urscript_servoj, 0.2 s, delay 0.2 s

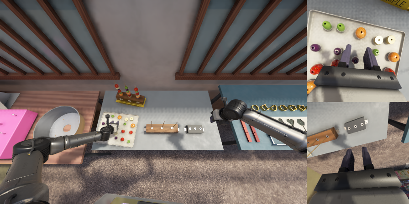R joints 69 66 -94 111 73 -72 48, 436 -355 318, 0 0 -100, 0 -100 0, 24. L joints 30 53 -92 89 -17 -38 -75, 405 351 70, 63 1 -78, 2 -100 0, 35. Torso joints 552. Base. Head 6 64. Camera 222 6 940, 43 4 -90, 10 -99 0
servoj([1.2057, 1.1468, -1.6455, 1.9344, 1.2736, -1.2486, 0.8413]) # right
rq_move(189) # right
servoj([0.5260, 0.9289, -1.6051, 1.5582, -0.2919, -0.6649, -1.3036]) # left
rq_move(159) # left
set_torso([0.552])
set_base([0.000, 0.000, 0.0000])
set_head([0.1009, 1.1220])

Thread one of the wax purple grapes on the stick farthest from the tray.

servoj([0.4927, 0.9486, -1.5982, 1.5924, -0.3321, -0.6853, -1.2794]) # left
set_head([0.1025, 1.1216])
